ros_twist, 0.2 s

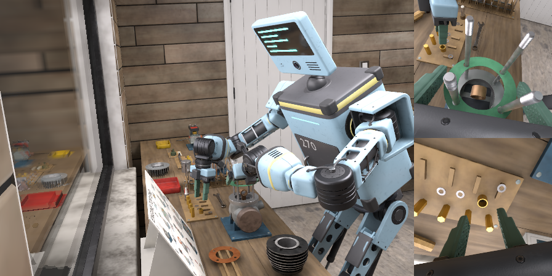R 494 -256 84, 15 6 -99, -35 94 0, 42. L 389 -65 193, -12 -78 -61, -99 16 -1, 104. Base. Camera 960 1148 672, -33 -92 -23, -93 35 -6

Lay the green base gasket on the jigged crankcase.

right_twist: {linear: {x: 0.000, y: 0.000, z: 0.000}, angular: {x: 0.00, y: 0.00, z: 0.00}}
right_gripper: {position: 0.042}
left_twist: {linear: {x: 0.001, y: 0.002, z: -0.097}, angular: {x: 0.00, y: 0.00, z: -0.04}}
left_gripper: {position: 0.103}
cmd_vel: {linear: {x: 0.000, y: 0.000}, angular: {z: 0.00}}
